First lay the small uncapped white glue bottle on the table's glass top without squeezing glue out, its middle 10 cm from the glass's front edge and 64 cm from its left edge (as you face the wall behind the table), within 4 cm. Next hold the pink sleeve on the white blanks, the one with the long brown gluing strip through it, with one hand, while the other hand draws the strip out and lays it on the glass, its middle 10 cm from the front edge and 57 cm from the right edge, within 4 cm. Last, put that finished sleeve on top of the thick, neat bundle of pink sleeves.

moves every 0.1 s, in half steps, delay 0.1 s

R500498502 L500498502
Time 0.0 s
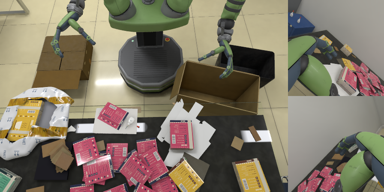C566 R423656377538545420412491453119t515472641i523610644m506610644e403589514 L573706382430535438434503575118t515527641i523390644m506390644e602604473

Li499500500m500502500
Li497500500m499521499
Li495500500m498554481
Li493500500m500568457
Lm502552442
hold
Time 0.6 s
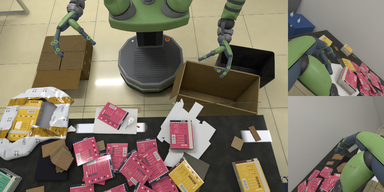C566 R423656377538545420412491453119t515472641i523610644m506610644e403589514 L573706383430535438434503575091t515528641i517390644m505454614e602604473

hold
Lm500501493
Lt500499501i500501500m500500497
L486502497502498498500t500494502i500506500
L467506486504496498500t500488502i500512500
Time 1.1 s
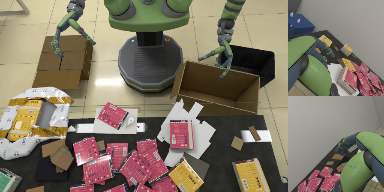C566 R423656377538545420412491453119t515472641i523610644m506610644e403589514 L573706382430535438434503575084t515527641i515390644m507466581e602604473

L438514472508494495500t500488504i500512500
L411522458510492493500t500487501i500512500
L390528448513490491500t500486501i500512500
L378532443515488489500t500488499i500512500
L373532441517486489500t500494499i500512500
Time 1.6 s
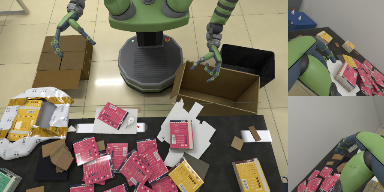C566 R423656377538546420412491453119t515472641i523610644m506610644e403589514 L558711375435542437431501572054t515507645i515410644m507466581e597605466

L371532441515486489500i500512500
L372532443515486489500t500498498i500512500
L373532441515486489500t500495498i500512500
L373532441517486489500t500494500i500510500
L373532439517486489500t500490501i500505500
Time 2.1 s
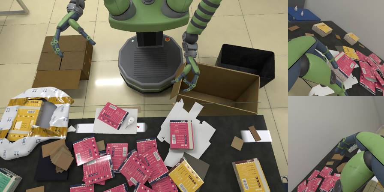C566 R423656377538545420412491453119t515472641i523610644m506610644e403589514 L533718362444553436424499565040t515503644i515428644m507466581e579608449

L373532439517486491500t500488502i500503500
L373532441515486491500t499488501
L373532441515486489500t499498500i500504499m500501500
L373532441515486489500t499499500i500504499m500501497
L373534439515486489500t499496500i500499500m500502501
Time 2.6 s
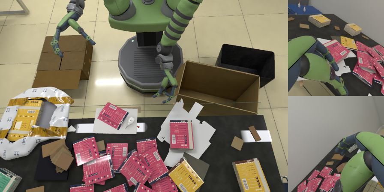C566 R423656377538545420412491453119t515472641i523610644m506610644e403589514 L507726349455565439418497558027t516491646i515434643m506465580e555614438

L375536439515486491500i500498501
L377542441513488491500
L382550442512490493500t499499500i500501500
L390562446508494495500t499497501i500504499m500501498
L400570449t499497500i500499500m500501500
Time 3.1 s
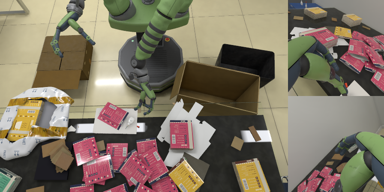C566 R423656377538545420412491453119t515472641i523610644m506610644e403589514 L482735336464573442414498550024t516489646i515434644m506465580e531628431

L419568458502498500500i500502499m500501500
L438556468t499497500m500501497
L461536481m500501496
L479518489t499498500i500497501m500501501
Li500497501
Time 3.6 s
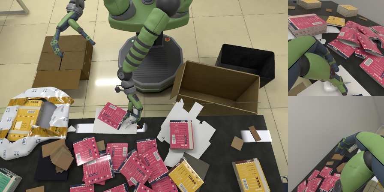C566 R423656377538545420412492453119t515472641i523610644m506610644e403589515 L468747328465575443413497549020t516486647i515436643m506465578e518646425

hold
hold
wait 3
L504496504
hold
hold
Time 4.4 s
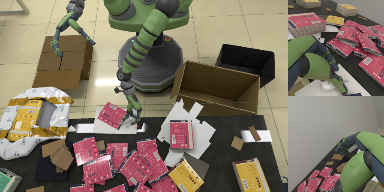C566 R423656377538545420412492453119t515472641i523610644m506610644e403589515 L467748328465574443413497549022t516486646i515433644m506465580e517648425

hold
L500500500
L500512494500502500500
L497526488
L497536484
L495536484500502500500
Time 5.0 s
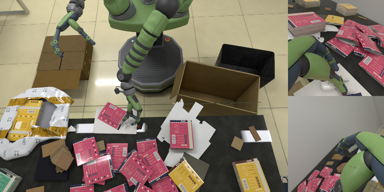C566 R423656377538545420412492453119t515472641i523610644m506610644e403589515 L467749327465574443413497550022t516486646i515433644m506465580e517649424

L497524490
hold
hold
hold
L502498500
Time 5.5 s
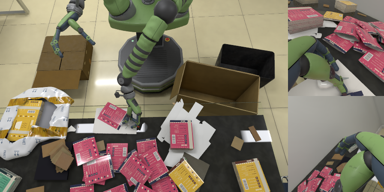C566 R423656377538545420412492453119t515472641i523610644m506610644e403589515 L466754325465575444414497550022t516486646i515433644m506465580e516654423

hold
L502500502
L502504502
L502508502
L502510502
L502510502
L502510502
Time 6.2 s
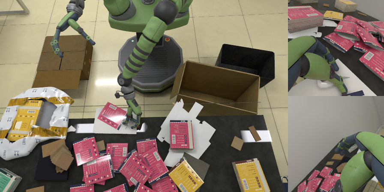C566 R423656377538545420412492453119t515472641i523610644m506610644e403589515 L466756325465575444414497550022t516486646i515433644m506465580e516655423

L502498502t498499500
hold
Lt497498500
Li499499501
hold
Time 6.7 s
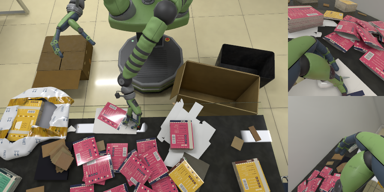C566 R423656377538545420412492453119t515472641i523610644m506610644e403589514 L466756324465574443414497550022t516486646i515434644m506465580e516655423

Lt497498500
hold
L500498502t498497500
L500496502t498497500i500499500
hold
Lt497498500
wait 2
Lt499495500i500506500
Lt500495500
Li500506500
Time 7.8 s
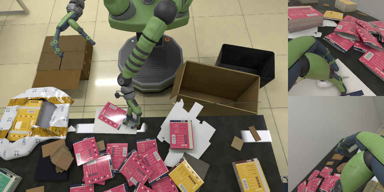C566 R423656377538545420412492453119t515472641i523610644m506610644e403589515 L466756325465575444414497550019t515484647i515435644m506465580e516655423

Lt500495500i500507499
Lt499495500i500506500
Lt499495500i500506500
Lt499495500i500505500
Lt499495500i500506500
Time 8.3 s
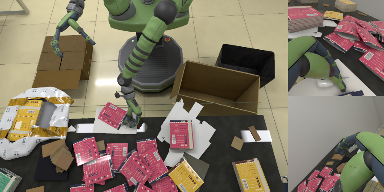C566 R423656377538545420412492453119t515472641i523610644m506610644e403589515 L466756325465575444414497550010t516479647i515444644m506465580e516655423

Lt499495500i500506500
Li500506500
Lt499496499i500507499
Lt499498500i500504498
Lt499495500i500506497m501501497
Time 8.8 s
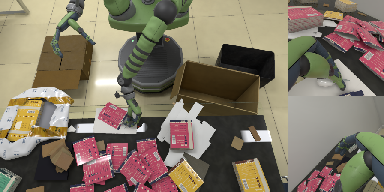C566 R423656377538545420412492453119t515472641i523610644m506610644e403589515 L466755325465575444414497550003t516476647i515451645m506465580e516655423

Lm501500496
Lt499494500i501506498
Lm500500496
Lm500500496
Lt499496500i501504498m500500496
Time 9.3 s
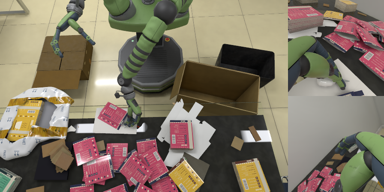C566 R423656377538545420412492453119t515472641i523610644m506610644e403589515 L466755325465575444414497550002t516475647i515452644m506465578e516655423

hold
hold
L506480502i500505498m500501497
L512462501
L530450504
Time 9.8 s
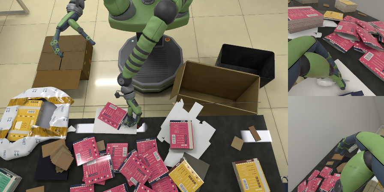C566 R423656377538545420412492453119t515472641i523610644m506610644e403589515 L466754325465575444414497550002t516475647i515451644m506465576e516655423

L552454504
L577468507
L595482507
L603494509
L603502509
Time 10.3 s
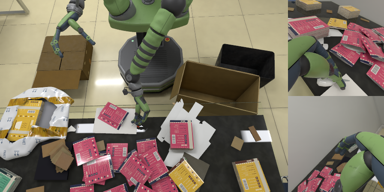C566 R423656377538545420412492453119t515472641i523610644m506610644e403589515 L479747325465574443414497550002t516475647i515451644m506465576e524645424

L583520508
L559534506
L534542504
L520542503
L512528501
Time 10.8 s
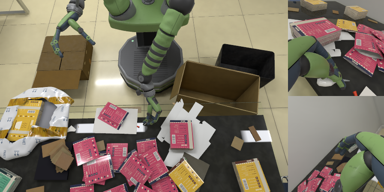C566 R423656377538545420412492453119t515472641i523610644m506610644e403589515 L493753326464575444414497551002t516475647i515451644m506465576e532642422

L506514502
L502504502
hold
hold
hold
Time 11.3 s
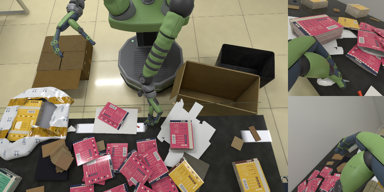C566 R423656377538545420412492453119t515472641i523610644m506610644e403589515 L494756326465575444414497550002t516475647i515451644m506465576e532645421

Lt499498500i500503499m500501499
Lt499500500i500501500m500500499
Lt500501500i500499500m500500499
Lt500502500i500498500m500500499
Lt500503500i500497499
Lt500503500i500497500
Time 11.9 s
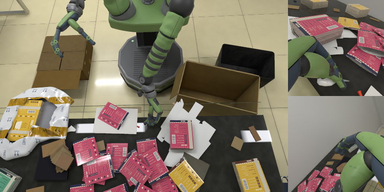C566 R423656377538545420412492453119t515472641i523610644m506610644e403589515 L494756326465575444414497550004t517477647i515450644m506465576e532645421

Lt499509500i500487500m500501502
Lt498511500i500484500
Lt498508500i500487500m500501504
Lt498503500
Lt499499500i500499500
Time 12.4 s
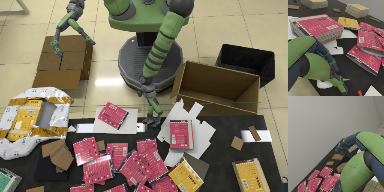C566 R423656377538545420412492453119t515472641i523610644m506610644e403589515 L494756326465575444414497550021t516487647i515434644m506466578e532645421

hold
Lm501500502
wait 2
Rm500499500
Ri497500500m499482499
Ri495500500m498446483
Ri493500500m500430455
Rm502446442
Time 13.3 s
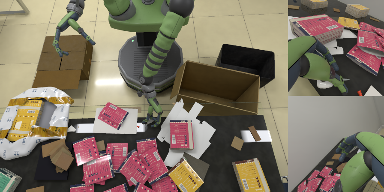C566 R423656377538545420412492453104t515472641i519610644m504572636e403589515 L494756326465575444414497550021t517486647i515433644m507466579e532645421

Ri497500500m502476461
hold
Rm500499492
hold
R506504504500502498500t500506502i500494500m500500495 L502486504
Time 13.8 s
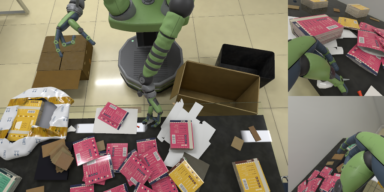C566 R423656377538545420412492453085t515472641i515610644m506534584e403589515 L494756326465575444414497550021t517486647i515433644m507466579e532645421

R514512503497506492500t500511502i500489500 L505464510
R526528504495514482500i500488500 L501448512498508500500t498505499i500494500
R538542505492520474500t500508503i500488500 L491448511498522500500
R549554507490524469500t500510501i500488500 L480460507500534502500
R555560506490528467500t500510500i500488500 L472476504500542502500i500499500
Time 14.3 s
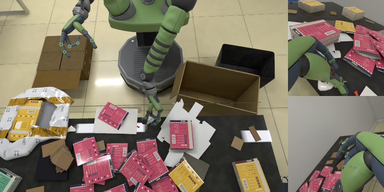C566 R427660377536539415408500461066t515484644i515595644m506534581e403588510 L493749328461574445417498556027t516489646i515428644m507467580e534639423

R557562506489530465500t500505498i500488500 L466490502500548502500
R559564506489530463500t500502499i500488500 L464494499498550502500
R557564506489530463500t500501498i500488500 L464498497498550502500
R559562506489528463500t500509499i500488500 L462498497498550502500
R559562506489528465500t500509501i500488500 L462498497498550502500
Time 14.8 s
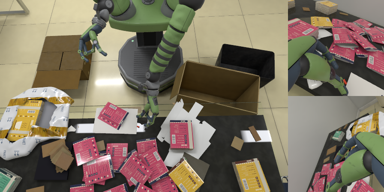C566 R437673377526524406405522480049t515491644i515576644m506534581e406590489 L484747328444574461440497580027t516490646i515428644m507467580e541638423

R559562506489528465500t500509501i500488500 L462498497500550502500
R558562504489530463500t500511502i500495500 L462498497500550504500
R558562504489530463500t500512502i500496500 L460498497498550504500
R558562504489530463500t500512501 L460498497498550504500
R558562504489530463500t499511501 L460498495498550502500
